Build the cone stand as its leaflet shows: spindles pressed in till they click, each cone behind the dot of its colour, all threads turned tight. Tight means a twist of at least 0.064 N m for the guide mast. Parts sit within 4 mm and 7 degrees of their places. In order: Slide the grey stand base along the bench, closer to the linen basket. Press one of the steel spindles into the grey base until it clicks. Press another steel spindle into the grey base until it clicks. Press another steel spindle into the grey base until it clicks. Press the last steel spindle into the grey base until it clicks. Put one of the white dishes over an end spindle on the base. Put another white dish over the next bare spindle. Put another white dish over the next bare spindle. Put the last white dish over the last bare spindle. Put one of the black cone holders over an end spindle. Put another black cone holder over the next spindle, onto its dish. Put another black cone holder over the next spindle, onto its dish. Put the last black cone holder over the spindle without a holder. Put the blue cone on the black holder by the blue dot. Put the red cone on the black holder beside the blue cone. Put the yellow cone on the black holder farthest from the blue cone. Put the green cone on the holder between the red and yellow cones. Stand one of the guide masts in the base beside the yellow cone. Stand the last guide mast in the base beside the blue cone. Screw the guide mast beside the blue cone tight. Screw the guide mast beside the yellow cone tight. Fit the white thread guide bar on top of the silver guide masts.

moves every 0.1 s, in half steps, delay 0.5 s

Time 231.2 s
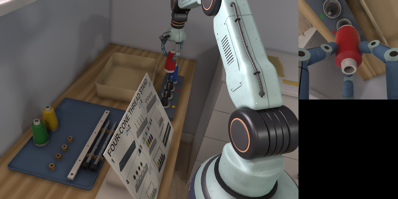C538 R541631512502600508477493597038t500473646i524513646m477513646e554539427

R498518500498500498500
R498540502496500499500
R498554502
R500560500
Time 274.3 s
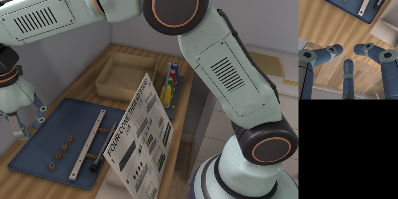C538 R434614358511599505597490476022t500481646i517510646m484510646e512525356

hold
B494496500
B483488500
B471480499
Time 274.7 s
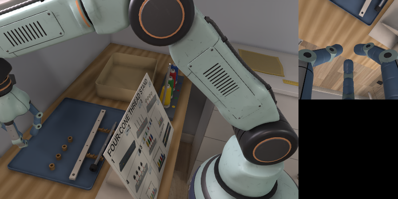C538 R433618357514599506597488480022t500481646i517510646m484510646e507530355

B463474499
B457470499
B456470500
B459472500
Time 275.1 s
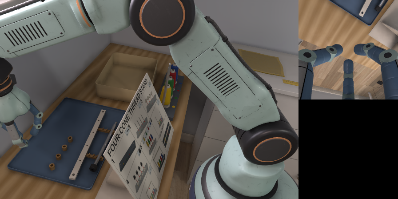C538 R434618358514599506597488480022t500481646i517510646m484510646e508529355

B465476499
R498502498 B474481499
B484489500
B495496500
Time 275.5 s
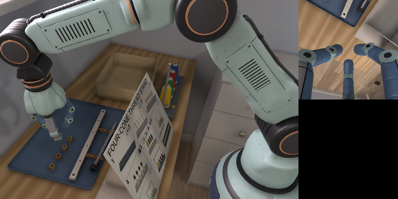C538 R454617366513599506597488480022t500481646i517510646m484510646e526529362

B501496500
B503491500
B502484499
B502477499
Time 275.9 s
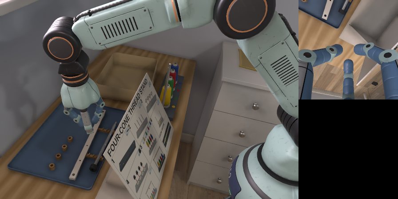C538 R471617372513599505597488480022t500481646i517510646m484510646e544529369

B502472499
B503469499
B503467499
B503465499
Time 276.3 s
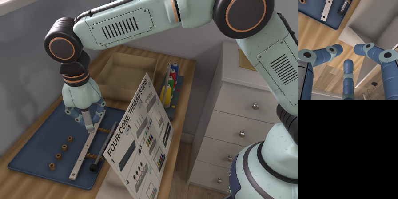C538 R470618374514599506597488480022t500481646i517510646m484510646e545529371

B504465499
B504466499
B503467499
B503470499
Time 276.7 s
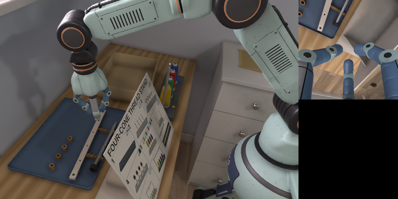C538 R473618388513599506597488479022t500481646i517510646m484510646e547529383

B503474500
B502478500
B502484499
B501489499
